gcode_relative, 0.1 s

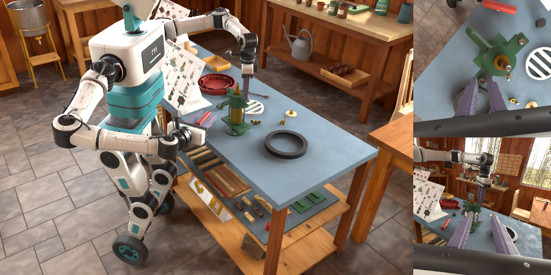R 443 -219 338, 16 98 -14, 99 -16 0, 40. L 500 163 226, 0 0 -100, -24 97 0, 20. Base. Camera 785 -1251 1037, -26 77 -59, 95 31 -1

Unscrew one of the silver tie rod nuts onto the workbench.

T2 G91 G1 X-0.1 Y-0.1 Z0.5 A0.1 B-0.2 C-6.3 S0.0
